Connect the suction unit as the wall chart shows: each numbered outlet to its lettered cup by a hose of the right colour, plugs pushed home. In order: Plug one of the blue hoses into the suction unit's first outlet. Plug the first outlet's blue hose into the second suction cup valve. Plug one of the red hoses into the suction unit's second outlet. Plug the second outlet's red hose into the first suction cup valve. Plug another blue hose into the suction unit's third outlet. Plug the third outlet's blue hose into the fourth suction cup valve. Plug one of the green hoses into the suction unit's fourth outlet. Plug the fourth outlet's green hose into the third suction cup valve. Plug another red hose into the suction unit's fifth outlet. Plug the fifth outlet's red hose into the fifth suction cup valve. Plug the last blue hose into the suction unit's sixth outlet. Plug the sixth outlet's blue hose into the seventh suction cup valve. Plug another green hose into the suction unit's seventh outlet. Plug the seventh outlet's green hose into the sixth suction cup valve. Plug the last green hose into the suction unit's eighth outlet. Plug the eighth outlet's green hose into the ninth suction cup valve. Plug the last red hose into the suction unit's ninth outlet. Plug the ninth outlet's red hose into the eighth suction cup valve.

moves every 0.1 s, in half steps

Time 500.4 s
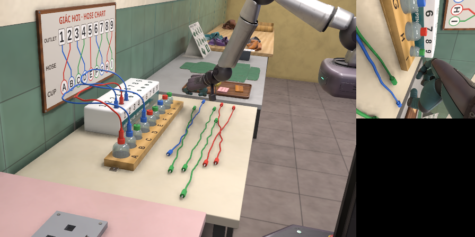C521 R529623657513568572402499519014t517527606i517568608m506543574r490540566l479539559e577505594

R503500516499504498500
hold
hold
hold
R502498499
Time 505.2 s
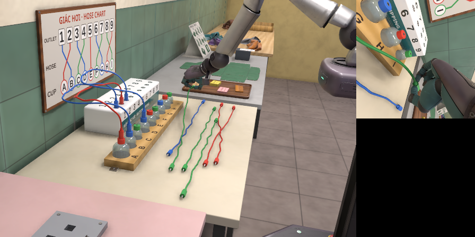C521 R524612657510583555406490533003t518533607i519557608m507545563r490543556l478542551e582497598

R479364479462530533500t502514492i503487492
R473378465464530531500t502516491i503485491
R467390452465532533500t501512494i502489494e536432453
R458406436466532534500t500511494i502490495e528446450
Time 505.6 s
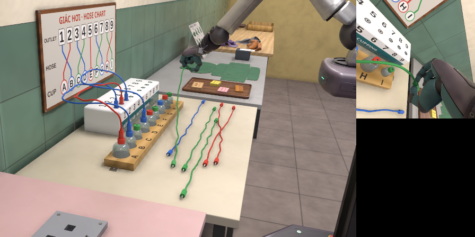C521 R519592650501594534417481553003t519533608i518557608m507545563r490543556l478542551e591480593

R453420424468534533500e522458455
R446436409468534533500
R441448398468534533500
R436464386469534534500
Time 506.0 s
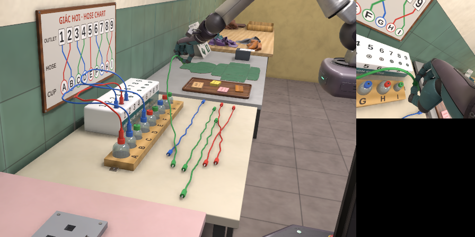C521 R508581633486598517434478572003t518533607i518557608m507545563r490543556l478542551e594474586

R432472384470534536500
R429484390472534538500
R429494402473532539500
R431506422473528542500
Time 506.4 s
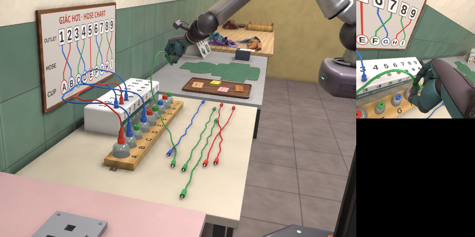C521 R495578614466594505455479587003t518533607i518557608m507545563r490543555l478542551e592475579

R434516441474526543500
R436530468474524546500
R436544489474522546500
R436560515474520549500
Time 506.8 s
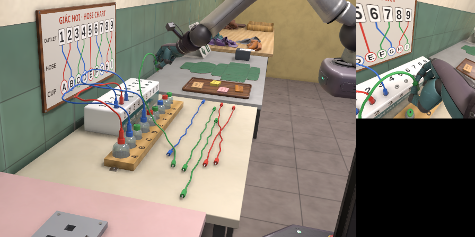C521 R484582608445584498472483594003t518533607i518557608m507545563r490543556l478542551e584483575

R435572535474518549500t502513493i503488493
R433584544474516546500t502515491i503486491
R430588541474516541500t502517490i504484490
R433584529479512528500t502519488i504483488
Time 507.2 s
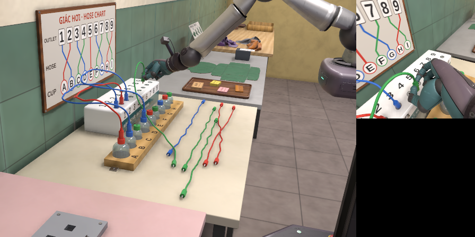C521 R468597614423563493486494599003t519533607i518557608m507545563r490543556l478542551e575502580

R439574515486510520500t502521487i505481487
R453556506492506512500t502522486i505481486
R466542500495504507500
R482522500
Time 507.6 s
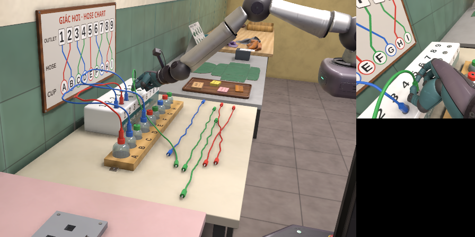C521 R460607615419558493490498599003t521533608i519556608m507545563r490543556l478542551e570519582

Rt500519489i504484490
Rt499514492i503488493m500501499r500501499l500500499
Rt499511494i502491495
hold
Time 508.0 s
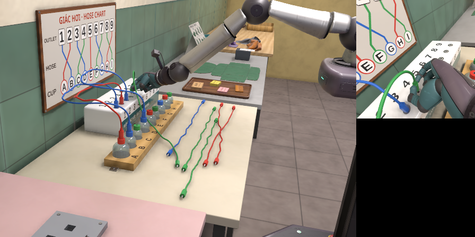C521 R459608615418558493490498600004t520532608i519556608m507546562r490544555l478542550e570521582

Rt499511494l500500501
hold
R504498502
hold
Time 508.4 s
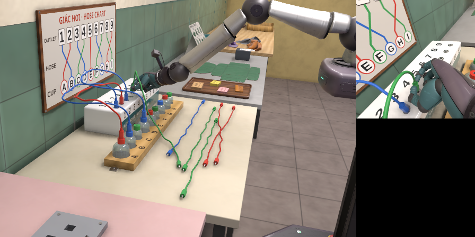C521 R459608615419558493490498600004t519533608i519557608m507546562r490544555l477542551e570521582

Ri501490494m500500501r500499501l501500500
R503498503
hold
hold
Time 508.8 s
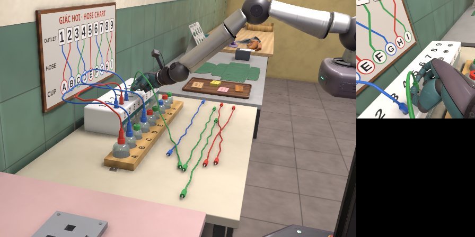C521 R459608615418558493490498600004t519533608i518557608m507546563r490543556l478542551e570521582

hold
hold
hold
hold
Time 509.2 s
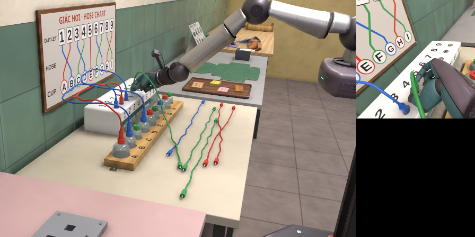C521 R459608615418558493490498600004t519533608i518557608m507546563r490543556l478542551e570521582

hold
hold
hold
hold
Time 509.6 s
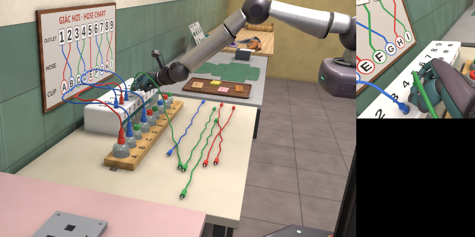C521 R459608615418558493490498600004t519533608i518557608m507546563r490543556l478542551e570521582

hold
hold
hold
hold
hold
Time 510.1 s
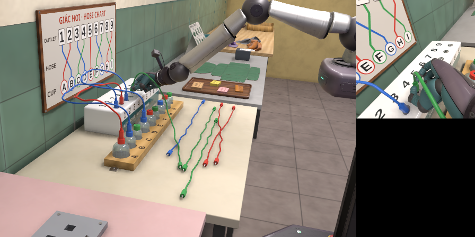C521 R459608615418558493490498600004t519533608i518557608m507546563r490543556l478542551e570521582

R501498502502498490500
R500498500506496482500
R497496500509494474500
R497498500508494472500
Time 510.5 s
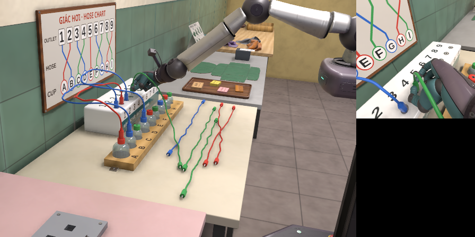C521 R459608615424565493488496599004t519533608i518557608m507546563r490543556l478542551e570521582

R500498500506496479500
R501498502
hold
hold
